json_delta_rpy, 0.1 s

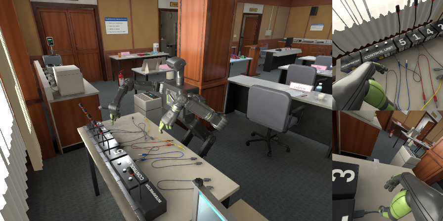R 529 -259 895, 10 -14 -98, -51 -86 7, 45, tips 15 17 125, 24 77 126, 6 77 125, -10 41 64, -22 40 58. L 379 345 1078, -33 -36 -87, -93 -1 36, 96, tips 15 12 123, 23 -106 124, 6 -106 125, -10 -40 66, -21 -39 60. Base. Camera 978 1203 1642, -51 -76 -40, -83 56 0

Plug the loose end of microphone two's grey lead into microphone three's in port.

{"right": {"position": {"x": -18.2, "y": -11.7, "z": 0.6}, "rotation": {"roll": 0.2, "pitch": -0.4, "yaw": -8.6}}, "base": {"forward": 0.3, "left": 0.0, "turn_left": 0.0}}
